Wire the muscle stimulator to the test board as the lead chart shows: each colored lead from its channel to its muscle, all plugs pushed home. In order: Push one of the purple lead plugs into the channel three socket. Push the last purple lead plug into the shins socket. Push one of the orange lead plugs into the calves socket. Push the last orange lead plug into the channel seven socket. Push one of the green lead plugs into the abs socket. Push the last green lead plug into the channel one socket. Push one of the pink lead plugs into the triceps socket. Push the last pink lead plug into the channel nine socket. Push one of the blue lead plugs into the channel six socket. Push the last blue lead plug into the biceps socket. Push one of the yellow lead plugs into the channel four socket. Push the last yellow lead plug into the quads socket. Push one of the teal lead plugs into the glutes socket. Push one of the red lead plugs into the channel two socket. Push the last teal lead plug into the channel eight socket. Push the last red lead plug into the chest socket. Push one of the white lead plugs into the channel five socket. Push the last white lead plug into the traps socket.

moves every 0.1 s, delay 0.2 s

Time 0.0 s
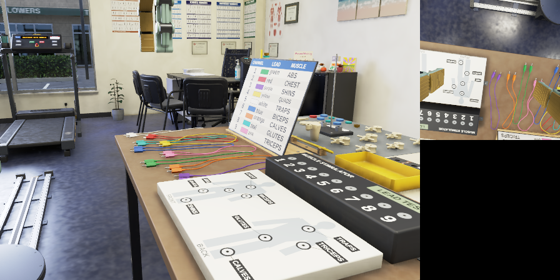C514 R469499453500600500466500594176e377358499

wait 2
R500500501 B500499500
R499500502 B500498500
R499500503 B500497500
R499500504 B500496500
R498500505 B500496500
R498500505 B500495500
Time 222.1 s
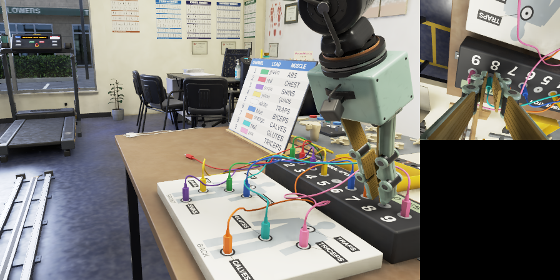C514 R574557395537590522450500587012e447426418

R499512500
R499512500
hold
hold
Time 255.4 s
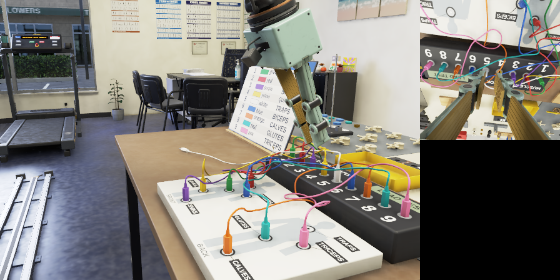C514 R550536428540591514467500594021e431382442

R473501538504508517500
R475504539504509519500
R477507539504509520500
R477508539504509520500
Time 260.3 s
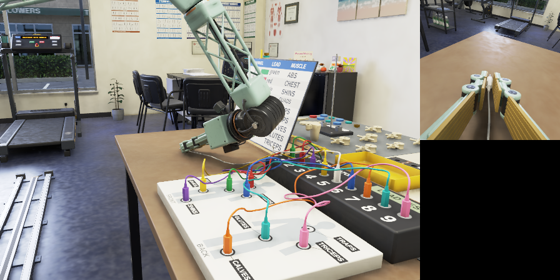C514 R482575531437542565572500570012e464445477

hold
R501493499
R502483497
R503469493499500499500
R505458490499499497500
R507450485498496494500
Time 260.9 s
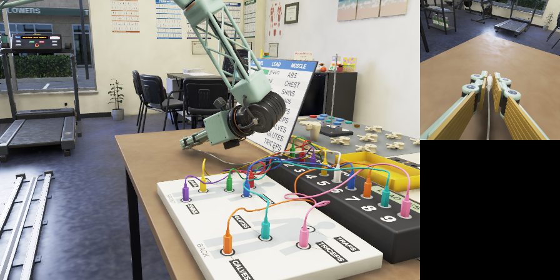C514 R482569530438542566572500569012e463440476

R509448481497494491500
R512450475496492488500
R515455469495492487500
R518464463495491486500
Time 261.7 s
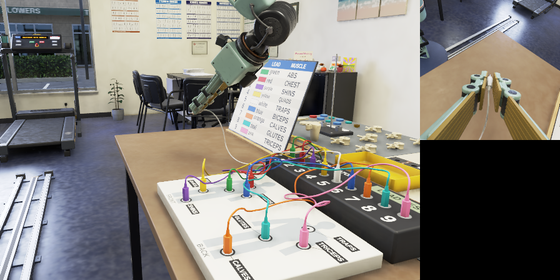C514 R494536506447568550557485581012e449403469

R521495453494492485500
R520496453493492485500
R520497453493493484500
R521497452493493484500
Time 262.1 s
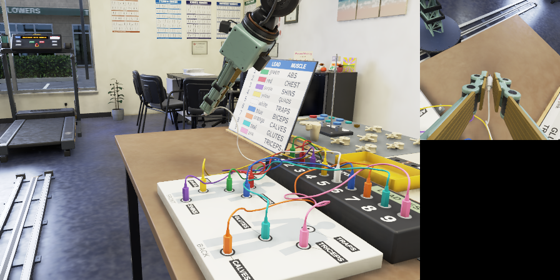C514 R502533486457580541545480587012e444396462

R520497452494493484500
R520497452493492484500
R519498452493492484500
R519498452493493484500
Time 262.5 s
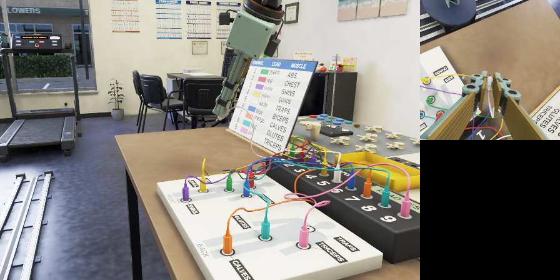C514 R510532467471590531531478592012e439389456

R519498452493493484500
R518498452494493484500
R519500452493493484500
R518499452493493485500
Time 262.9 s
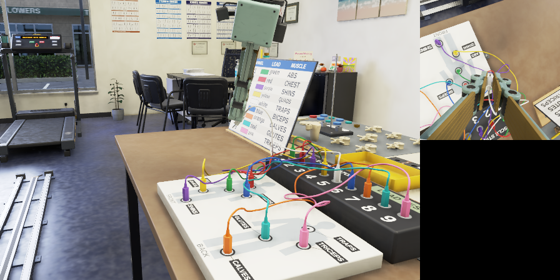C514 R518531447488597523517479596012e433382449

R518499452493493484500
R518500451494493484500
R518500451494494484500
R519502451494494484500
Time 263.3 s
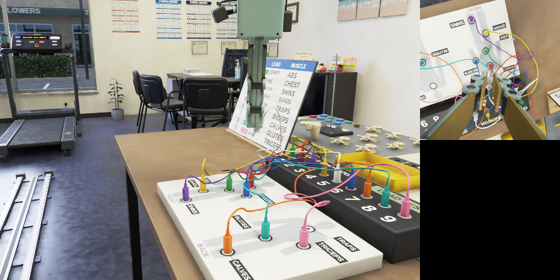C514 R525531427506599516503484599012e428379441

R518503451494493484500
R518505450494493484500
R517509451494494484500
R516515455495494485500
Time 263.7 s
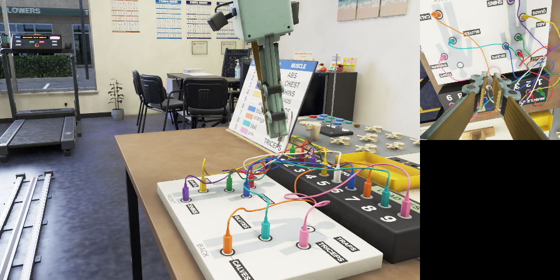C514 R532532407525596511490492599012e424378432

R514520461496495487500
R510525474497497491500
R505527486
R502522495
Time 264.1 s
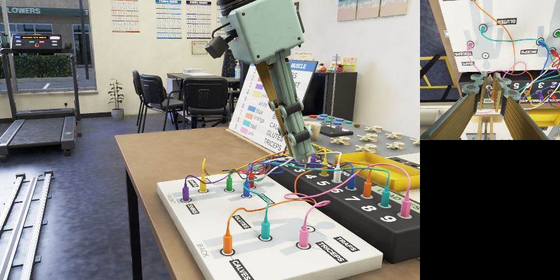C514 R538539392539592509482498598012e425384422

R500515499
R500509501
R500504501
hold
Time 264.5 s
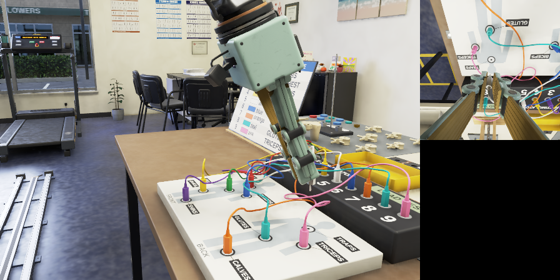C514 R538546390541591508482500598012e427387420

hold
R500506500
R500513500
R501521500500500499500
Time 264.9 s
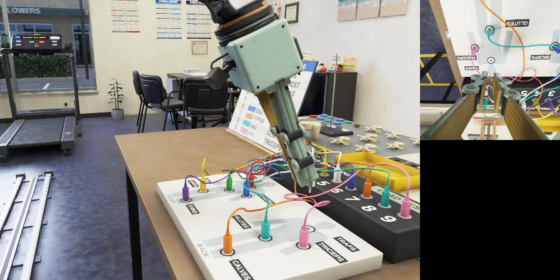C514 R538546390541591508482500598012e427388420

R500524500
R500525500
R500523500
R500517500
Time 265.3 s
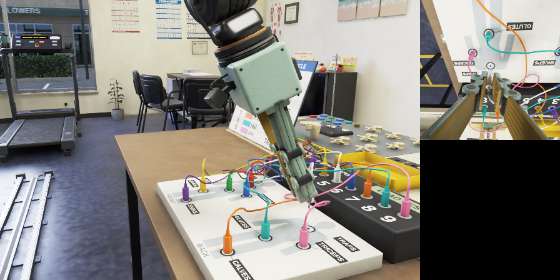C514 R538556390541591508482500598012e430393419

R500512500
R500505500
hold
R500500500
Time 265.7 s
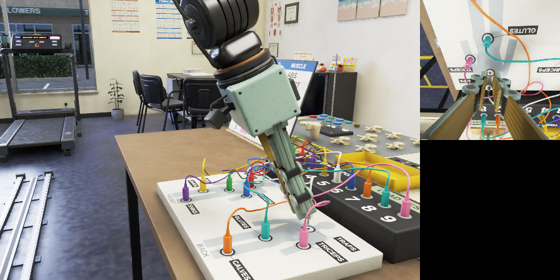C514 R539561390542591508482500598012e432397418

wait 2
R500502500
R501504500
R501505500
R500504500
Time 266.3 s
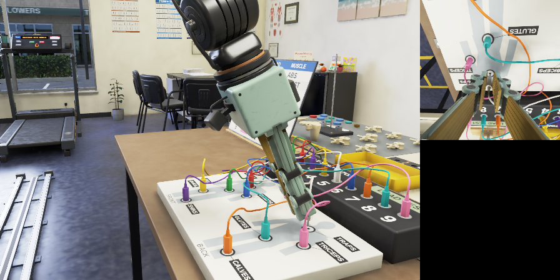C514 R539562390541591508482500598012e432398418

R500504500
R500505500
hold
hold
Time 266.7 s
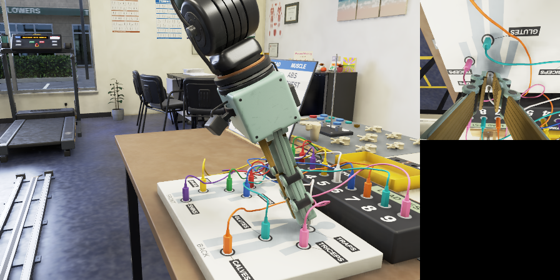C514 R539564390542591508482500598012e433399417

hold
R500504500
R499507500
R499510500
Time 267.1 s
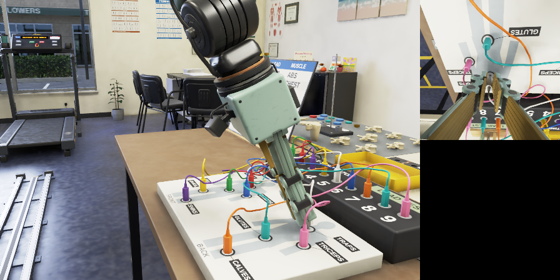C514 R539564390542591508482500598012e433399417

R499511500
R499510500
R499511500
hold
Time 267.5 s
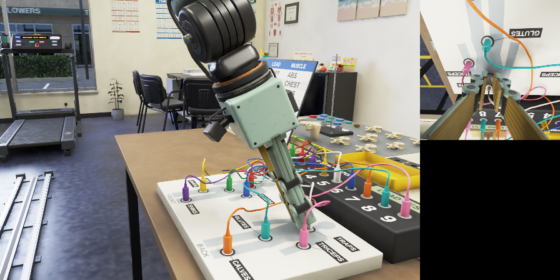C514 R539566390543590508482500598012e434400417

hold
R499502500
R500498500
hold
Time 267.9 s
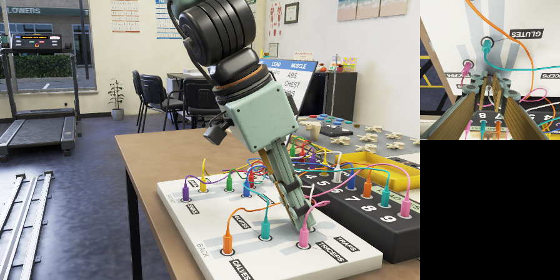C514 R539566390542590508482500598012e434400417

R500498500
hold
hold
R500500500
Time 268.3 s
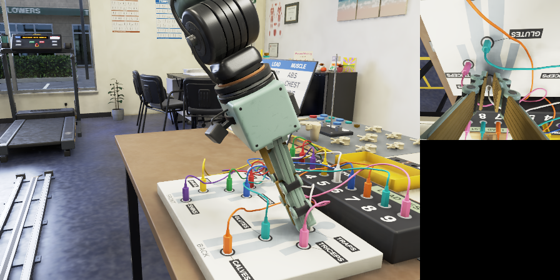C514 R539566390542590508482500598012e434400417

hold
hold
hold
hold
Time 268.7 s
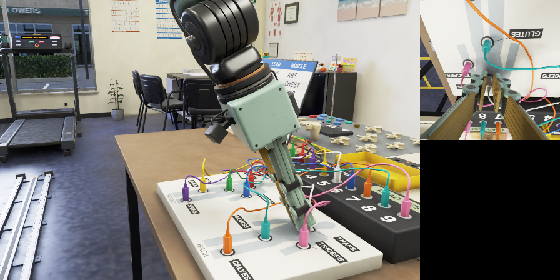C514 R539566390542590507483500598012e434400417

hold
hold
hold
R500500500500500501510
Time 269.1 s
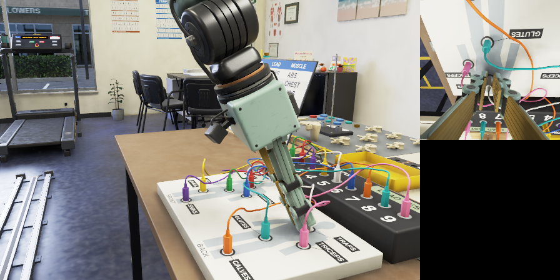C514 R539566390542590507483500598012e434400417

R500499500500500500508
hold
hold
R499498500
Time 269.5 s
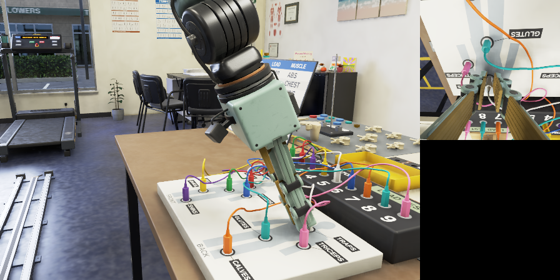C514 R539566390541591508482500598021e434400417

R497492499
R493483498
R487470497
R482460497
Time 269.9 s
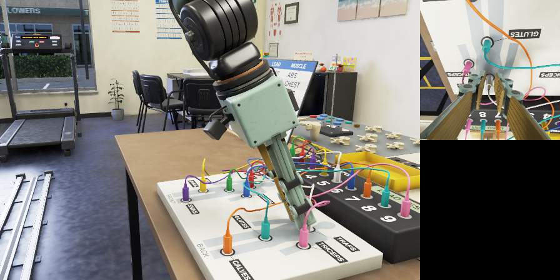C514 R537563390542591507482500598021e432397417

R480450497
R481448497500500501517
R483450497
R485454497501499502533
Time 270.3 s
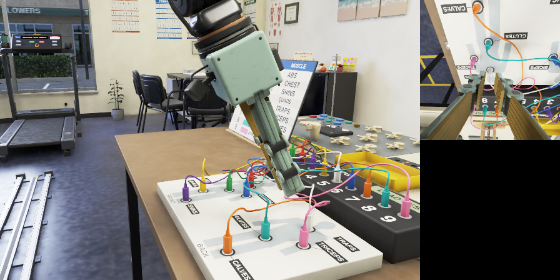C514 R530544389543590507483501599021e422382419

R489462498
R492470499501500501519
R495481500
R497487499500500501500
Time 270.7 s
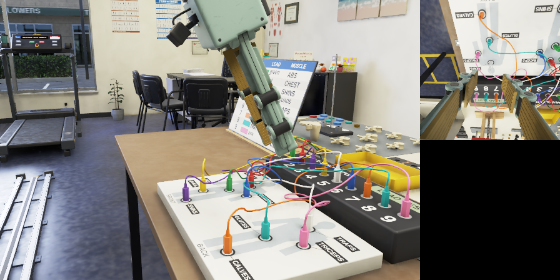C514 R525528388542590507483500598060e413371422

hold
hold
hold
hold
